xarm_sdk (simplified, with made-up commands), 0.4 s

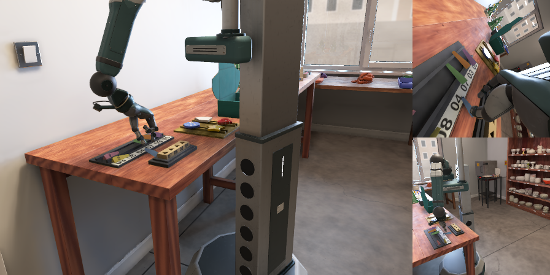R 138 372 50, -24 -5 -97, 10 -99 2, 13, tips 15 27 124, 16 66 125, 6 43 74. Base. Camera -701 922 384, 68 -66 -32, -71 -71 -3
arm.set_servo_cartesian([137.5, 371.9, 50.5, 178.6, 14.2, 5.6])
arm.set_gripper_position(113)
arm.move_thumb(15.2, 27.1, 123.9)
arm.move_index(15.6, 66.2, 125.1)
arm.move_middle(6.0, 43.5, 74.3)
base.move(0.0, 0.0, 0.0)

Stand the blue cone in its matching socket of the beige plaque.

arm.set_servo_cartesian([137.8, 371.6, 25.7, 178.5, 14.3, 5.7])
arm.set_gripper_position(110)
arm.move_thumb(15.1, 27.1, 123.9)
arm.move_index(15.4, 66.6, 125.1)
arm.move_middle(6.4, 43.5, 73.8)
base.move(0.1, 0.0, 0.0)
